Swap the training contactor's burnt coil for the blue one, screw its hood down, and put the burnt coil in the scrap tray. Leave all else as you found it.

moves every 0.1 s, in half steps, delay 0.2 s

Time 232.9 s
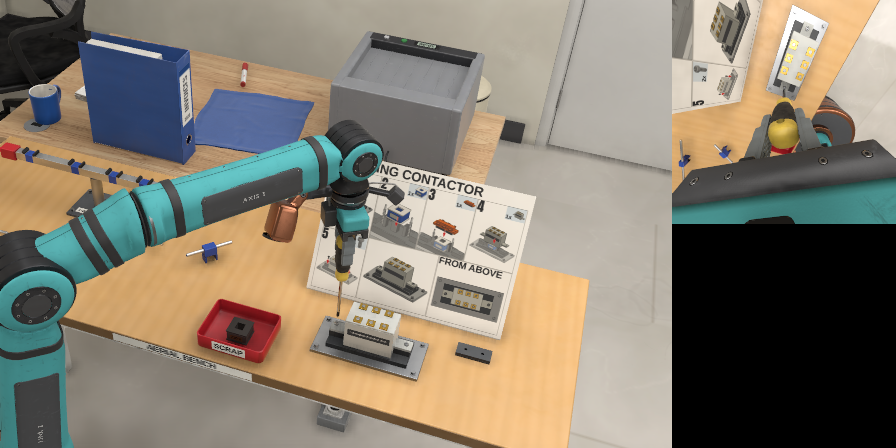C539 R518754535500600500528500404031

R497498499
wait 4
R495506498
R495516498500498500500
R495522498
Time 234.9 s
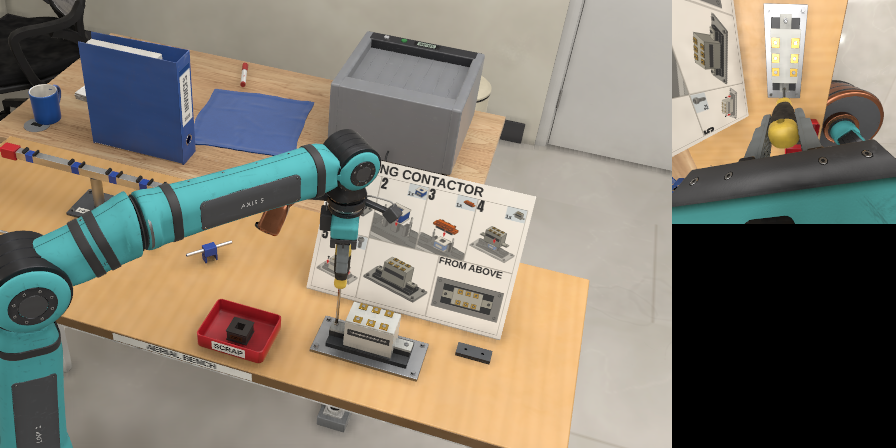C539 R517758535500600500474500403031

R497502497502654499500
R497502497502654499500
R497502497502654499500
R495500498502654499500
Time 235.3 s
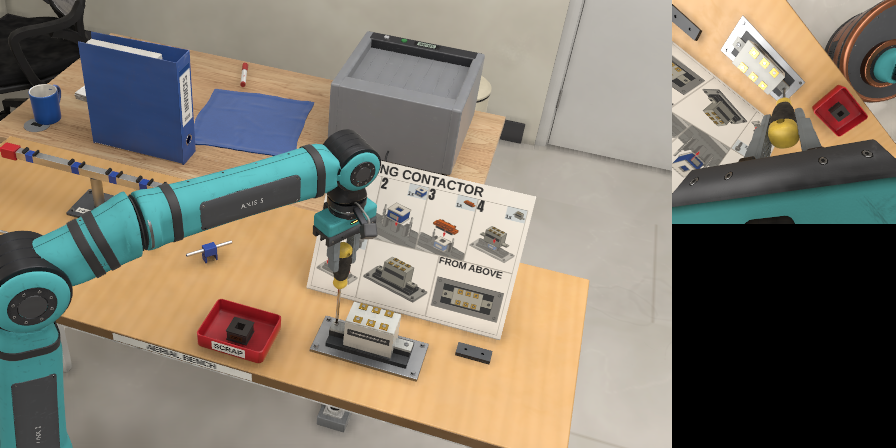C539 R517758535500600500411500454031

R496500500500654500500
R496500500500654500500
R496500500500654500500
R496500500499654498500
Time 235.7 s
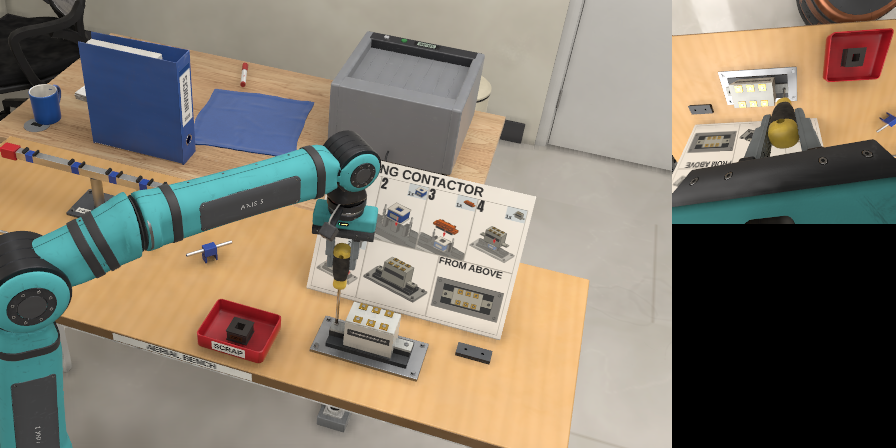C539 R517758535499600500406500535031

R494500500499654498500
R496500501499654498500
R496500501499654498500
R496500501500654500500
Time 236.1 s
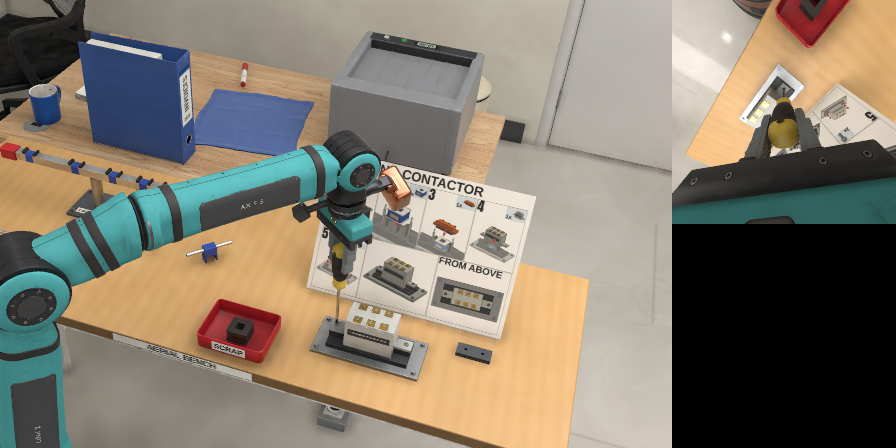C539 R517758535500600500463500593031

R498500501500654500500
R498500501500654500500
R498500501500654500500
R499500503498654501500
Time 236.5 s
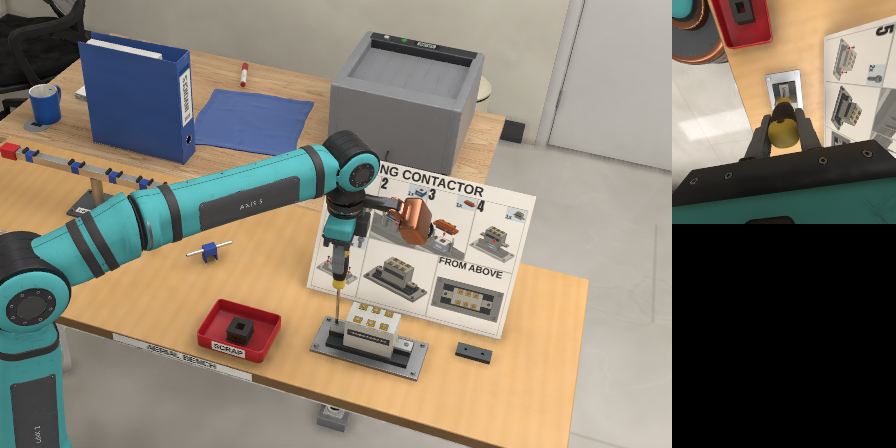C539 R517758535500600501544500590031

R499500503498654501500
R500500500498654501500
R500500500500654500500
R499500498500646500500
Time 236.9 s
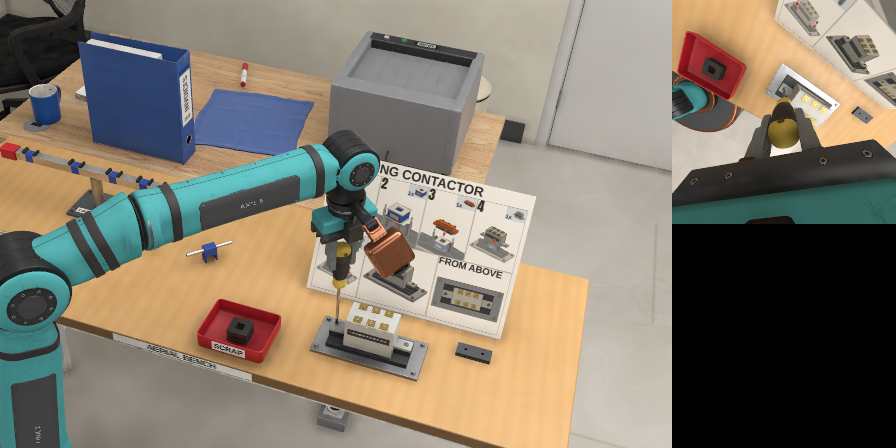C539 R517758535500600500596500528031

R499500498500608500500
hold
hold
hold
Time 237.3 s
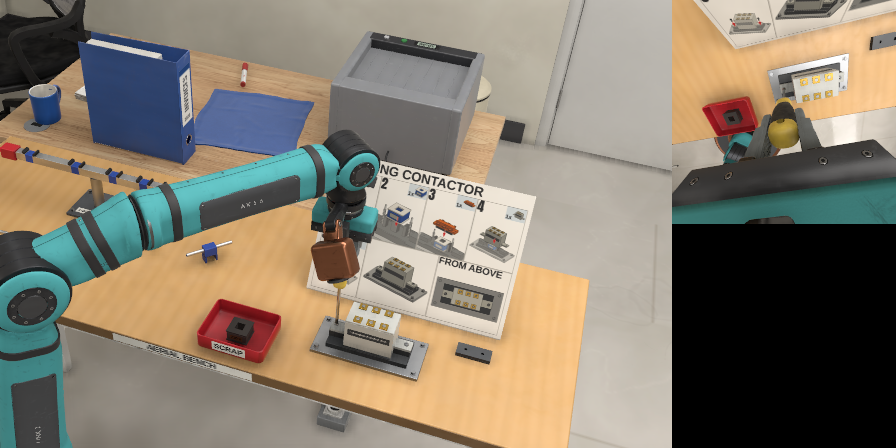C539 R517758535500600500594500465031

hold
hold
R497494499
R497490499500492500500
R496490500500454500500
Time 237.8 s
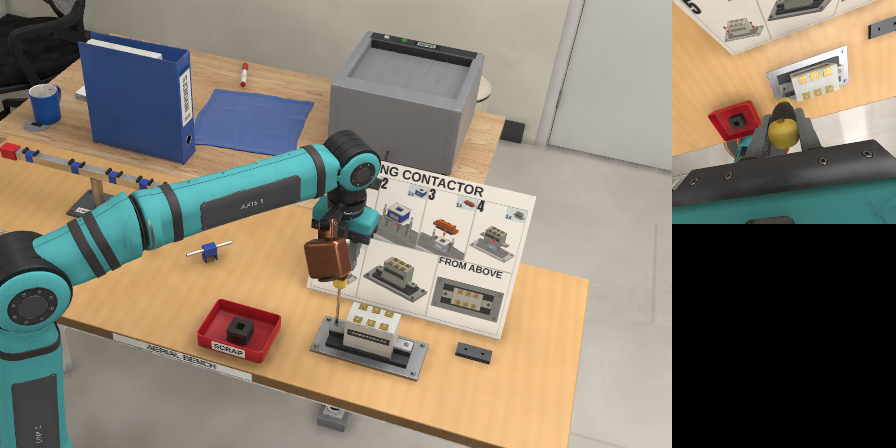C539 R517758535500600500592500461031

R496490500500410500500
R496494500499372498500
R496496500499356498500
R495496498499350498500
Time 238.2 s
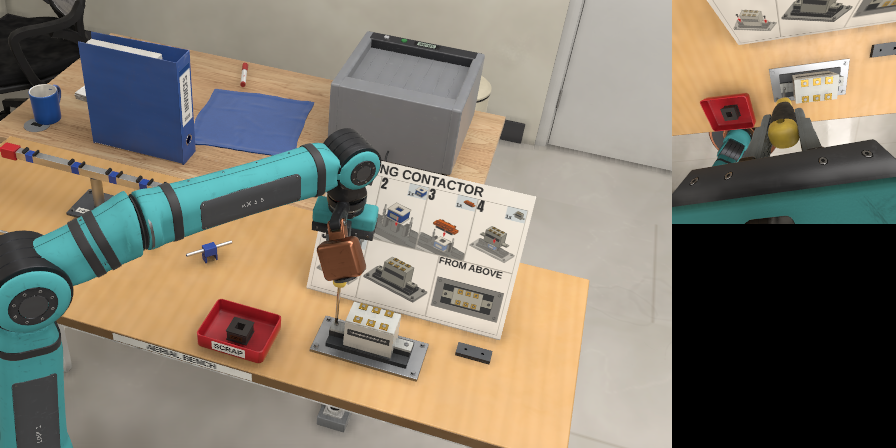C539 R517757535500600500600500497031

R495496498500348500500
R495496498500348500500
R497496497502348499500
R497496497502348499500
